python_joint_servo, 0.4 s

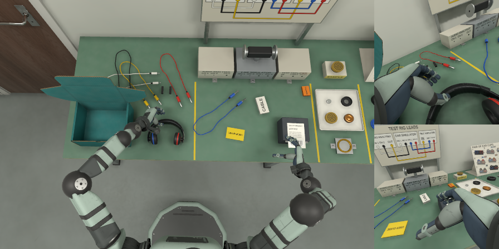R joints 143 20 -54 115 -71 14 17, 495 -383 147, 47 67 -57, 81 -58 -1, 81, tips 13 -10 103, 18 89 104, 3 90 105, -11 90 102. L joints 119 35 44 91 18 -3 -17, 625 130 74, 1 -50 -86, -100 -2 -1, 40, tips 13 -13 105, 18 -65 105, 3 -65 105, -10 -66 102. Torso joints 668. Base. Camera 266 -1 1260, 27 1 -96, 3 -100 0
right.servo_j([2.498, 0.350, -0.941, 2.009, -1.237, 0.240, 0.292])
right.gripper.move(0.081)
right.move_thumb(0.013, -0.010, 0.103)
right.move_index(0.018, 0.089, 0.104)
right.move_middle(0.003, 0.090, 0.105)
right.move_ring(-0.011, 0.090, 0.102)
left.servo_j([2.079, 0.610, 0.765, 1.581, 0.309, -0.048, -0.290])
left.gripper.move(0.040)
left.move_thumb(0.013, -0.013, 0.105)
left.move_index(0.018, -0.065, 0.105)
left.move_middle(0.003, -0.065, 0.105)
left.move_ring(-0.010, -0.066, 0.102)
torso.move(0.668)
base.move(0.000, 0.000, 0.000)

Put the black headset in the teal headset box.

right.servo_j([2.498, 0.350, -0.941, 2.008, -1.237, 0.240, 0.293])
left.servo_j([2.029, 0.571, 0.769, 1.568, 0.290, 0.000, -0.272])
